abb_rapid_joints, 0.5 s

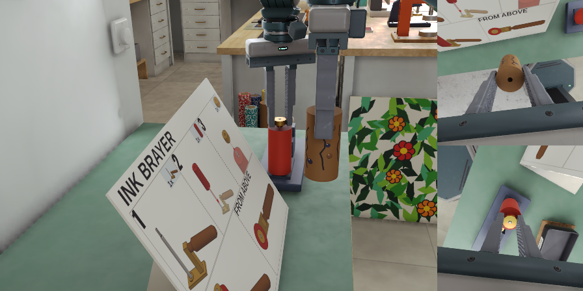R joints 119 5 -113 92 -60 71 149, 565 60 146, 0 0 -100, 96 27 0, 25. L joints 139 55 -121 116 118 -89 49, 489 324 242, 0 0 -100, -7 -100 0, 49. Torso joints 608. Base. Camera 524 950 481, 17 -90 -40, -98 -17 -4
T_ROB_R: MoveAbsJ [119.0,5.3,-113.4,91.7,-59.9,71.0,149.5], vmax, fine, tool0;
T_ROB_R: g_MoveTo 24.8;
T_ROB_L: MoveAbsJ [138.9,55.0,-121.0,116.0,118.0,-88.9,49.4], vmax, fine, tool0;
T_ROB_L: g_MoveTo 49.4;
Set_torso [607.7];
Set_base [0.0,0.0,0.0];

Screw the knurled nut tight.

T_ROB_R: MoveAbsJ [119.2,5.3,-113.6,91.7,-59.6,71.0,150.5], vmax, fine, tool0;
T_ROB_R: g_MoveTo 45.8;
T_ROB_L: g_MoveTo 39.3;
Set_base [0.1,0.0,0.0];
